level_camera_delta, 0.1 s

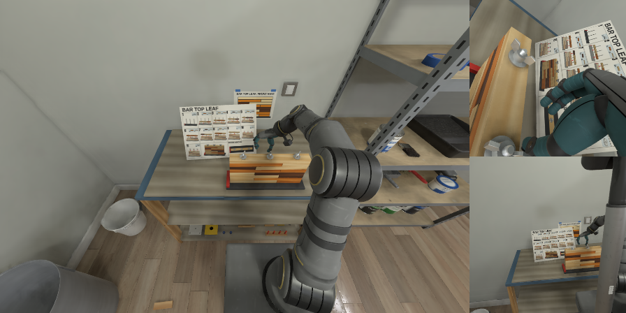R 127 486 505, 0 100 0, -89 0 45, 40, tips 12 14 104, 18 67 106, 4 67 106. Base. Head 0 47. Camera 712, 0 73 68, 100 0 0

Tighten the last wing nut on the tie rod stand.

R496491497500500500509t495491500i500500500m500500500 B500500500
